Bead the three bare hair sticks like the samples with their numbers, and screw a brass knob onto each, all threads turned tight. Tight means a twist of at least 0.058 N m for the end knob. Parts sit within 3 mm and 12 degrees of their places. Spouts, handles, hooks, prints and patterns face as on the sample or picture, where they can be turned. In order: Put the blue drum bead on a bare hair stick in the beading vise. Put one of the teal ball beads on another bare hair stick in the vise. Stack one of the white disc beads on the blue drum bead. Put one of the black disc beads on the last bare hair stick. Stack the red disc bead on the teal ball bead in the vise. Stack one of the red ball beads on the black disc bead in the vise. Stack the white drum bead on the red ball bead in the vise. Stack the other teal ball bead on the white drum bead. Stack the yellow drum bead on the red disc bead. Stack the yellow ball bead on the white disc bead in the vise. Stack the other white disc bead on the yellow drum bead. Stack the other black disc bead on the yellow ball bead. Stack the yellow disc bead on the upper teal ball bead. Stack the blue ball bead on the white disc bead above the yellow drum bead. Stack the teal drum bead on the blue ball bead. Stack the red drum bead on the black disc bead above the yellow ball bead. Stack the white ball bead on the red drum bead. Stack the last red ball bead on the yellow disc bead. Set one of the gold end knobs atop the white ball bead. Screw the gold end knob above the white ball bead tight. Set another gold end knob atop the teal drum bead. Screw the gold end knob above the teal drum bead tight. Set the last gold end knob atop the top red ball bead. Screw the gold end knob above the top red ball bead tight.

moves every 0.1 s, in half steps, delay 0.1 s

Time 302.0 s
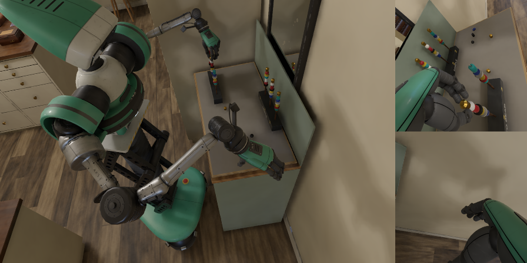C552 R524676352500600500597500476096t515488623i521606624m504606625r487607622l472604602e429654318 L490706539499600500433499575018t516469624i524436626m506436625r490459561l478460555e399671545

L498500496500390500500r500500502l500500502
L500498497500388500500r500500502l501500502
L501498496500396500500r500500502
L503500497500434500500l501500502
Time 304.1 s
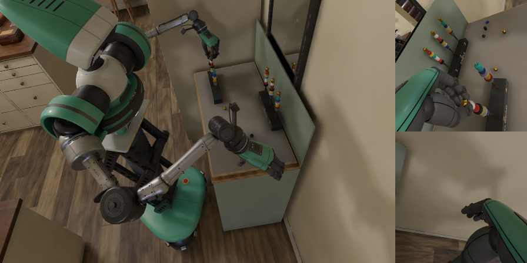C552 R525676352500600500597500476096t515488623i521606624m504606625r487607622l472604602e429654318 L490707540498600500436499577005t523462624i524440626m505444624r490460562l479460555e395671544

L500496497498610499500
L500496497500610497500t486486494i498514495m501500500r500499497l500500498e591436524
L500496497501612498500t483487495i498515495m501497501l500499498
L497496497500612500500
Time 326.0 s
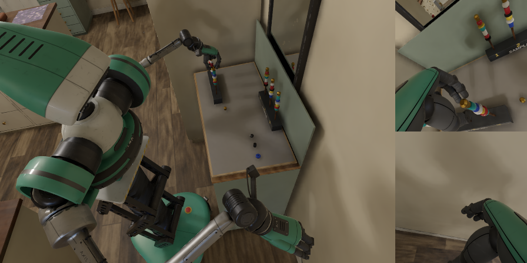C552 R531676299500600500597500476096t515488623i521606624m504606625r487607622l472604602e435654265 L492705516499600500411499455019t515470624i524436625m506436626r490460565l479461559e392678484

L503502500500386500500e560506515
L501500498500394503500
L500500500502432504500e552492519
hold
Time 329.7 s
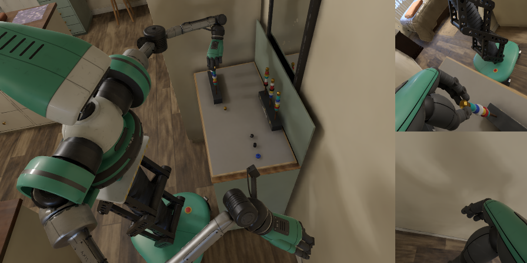C552 R531676299500600500597500476096t515488623i521606624m504606625r487607622l472604602e435654265 L493706517500600499535501594009t517465624i524442625m507441626r490458556l478458551e435646498

L500498500
hold
L501498498502500501500t498491498i499503499m499505498
Lt498493498m499504498
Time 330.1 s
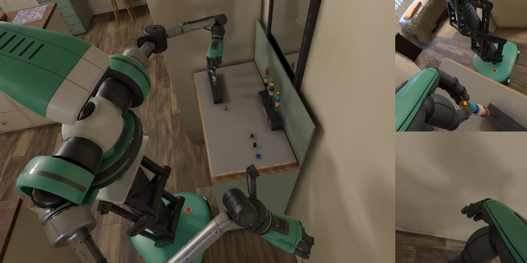C552 R531676299500600500597500476096t515488623i521606624m504606625r487607622l472604602e435654265 L492706517500600500536500593009t516465624i524442625m507441626r490457556l478458551e436645498

Lt499497499i500501499m500501499
L501498498502492501500t500500499i500499500m501499500
L501500498502456501500t500501500i500499500m501499500
L500500497500420500500t500502500i500498500m500498500e435564504
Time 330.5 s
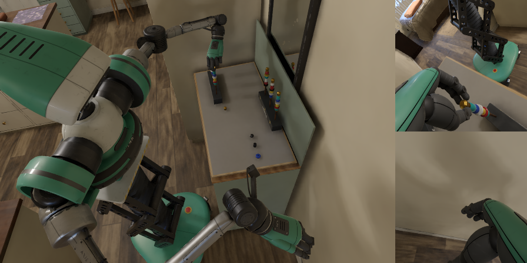C552 R531676299500600500597500476096t515488623i521606624m504606625r487607622l472604602e435654265 L493706517499600500530500595012t517467624i524440625m507439626r490457556l478458551e435646498

L496500499500402500500t500502500i500498500m500497500
L494500501500400500500t500502500i500497500m500497500
L497500500500398500500t500501499i500498500e411564483
L498498499500398500500m500498500r500500501l500500501
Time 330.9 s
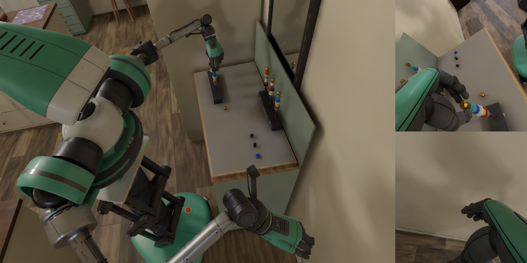C552 R531676299500600500597500476096t515488623i521606624m504606625r487607622l472604602e435655265 L492706517499600500461500592017t516469624i524437625m507437626r490457556l478458551e420660498

L498498499500400500500t499500500m500499500r500500503
L498500499500400500500r500501503l501502505e417538469
L500500497500398500500t499500501m500501500r500502507l500501503
L500500497500398500500l501503504
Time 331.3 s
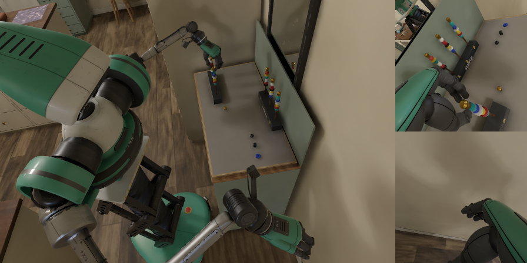C552 R531676299500600500597500476096t515488623i521606624m504606625r487607622l472604602e435654265 L492706517499600500409499541019t516470624i524437625m507435626r490458559l479460554e402670492

L501500496498400499500r500500504l501502503
L501500496498400499500i499499500r500500502
L501500496500400500500r500500502l500500502
L501500498500398500500
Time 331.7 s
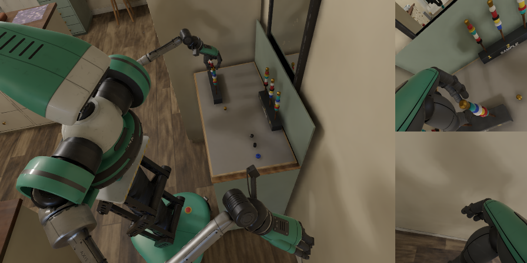C552 R531676299500600500597500476096t515488623i521606624m504606625r487607622l472604602e435654265 L492706516499600500405499468019t515470625i524437625m507436626r490459565l479462558e391674486

L503500500500398500500
L503500500502398501500l500499501
L503500500500398503500
L502500501500404503500e575500519
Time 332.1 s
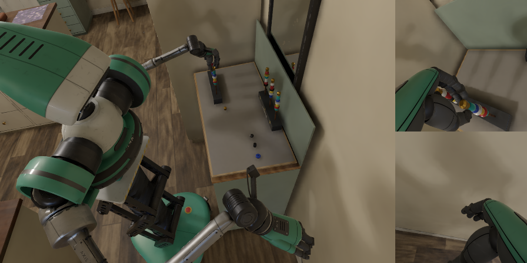C552 R531676299500600500597500476096t515488623i521606624m504606625r487607622l472604602e435654265 L492706516500600500451500413019t515470625i523436625m507436626r490459566l479461559e396678486

L500498503502438501500
L499498502
hold
L498500499499500502500
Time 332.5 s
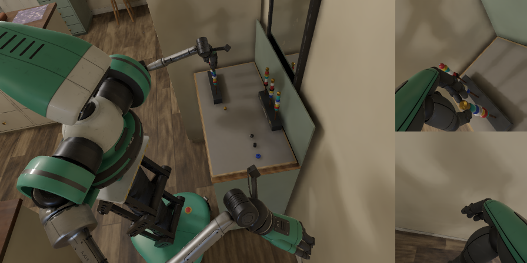C552 R531676299500600500597500476096t515488623i521606624m504606625r487607622l472604602e435654265 L493706516500600501486501401019t515470625i523436625m507436626r490459566l479461559e406678488

Lt500496500i500502500m499504500
L500500500499502502500t500494500i500504500m499506500
Li500504500m500506499
L500500500500504500500t500494500i500505500m500501499
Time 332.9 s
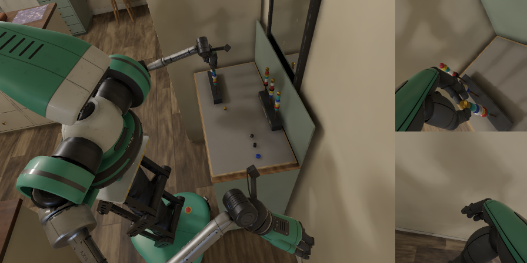C552 R531676299500600500597500476096t515488623i521606624m504606625r487607622l472604602e435654265 L492706516499600500485500401012t515466625i523438625m506439626r490459566l479461559e406678488

L498500499500510500500t500500499i500505500
L498502499500544500500t500494498i500502499m500505498
L500502500500582500500t501489496i499504498m500508497r500500497l500500498e436496487
L497500500500600500500t501485495i499505498m500509497l501500497
